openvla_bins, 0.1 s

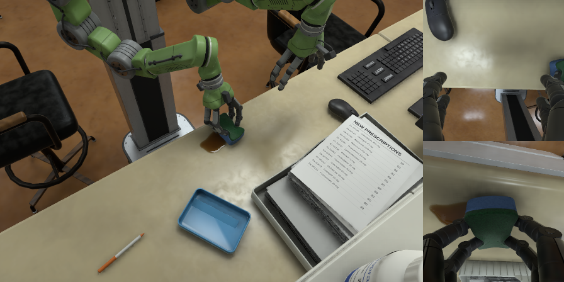R 50 -50 985, 29 74 60, 73 -58 36, 42, tips 18 -32 147, 18 26 148, -18 24 148, -18 -25 148. L 250 -202 917, 0 53 85, -84 46 -29, 126, tips 18 74 147, 18 -74 147, -18 -74 147, -18 74 147. Camera 845, 0 -53 -85

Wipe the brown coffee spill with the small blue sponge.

125 130 129 128 128 128 54 128 128 128 128 128 128 128 128 128 128 128 128 128 128 128 128 128 128 255 128 128 128 128 128 128 128 128 128 128 128 128
